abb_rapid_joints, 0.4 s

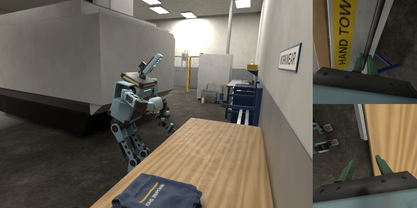R joints 101 43 -92 128 66 -87 -4, 403 -153 899, 19 0 -98, 98 0 19, 62. L joints 26 47 -63 109 -44 -56 6, 405 244 688, 87 2 -49, -49 1 -87, 14. Torso joints 440. Base. Camera 988 -1769 1449, -38 90 -20, 92 39 2
T_ROB_R: MoveAbsJ [101.4,42.9,-91.9,128.5,66.3,-87.0,-3.5], vmax, fine, tool0;
T_ROB_R: g_MoveTo 62.4;
T_ROB_L: MoveAbsJ [26.0,46.6,-63.2,108.7,-44.5,-56.0,6.5], vmax, fine, tool0;
T_ROB_L: g_MoveTo 13.8;
Set_torso [440.3];
Set_base [0.0,0.0,0.0];

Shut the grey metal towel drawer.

T_ROB_R: MoveAbsJ [101.3,42.8,-91.9,128.4,66.3,-87.0,-3.6], vmax, fine, tool0;
T_ROB_L: MoveAbsJ [26.9,46.2,-62.6,107.6,-43.8,-55.2,6.5], vmax, fine, tool0;
T_ROB_L: g_MoveTo 6.8;
Set_base [0.0,0.2,0.0];
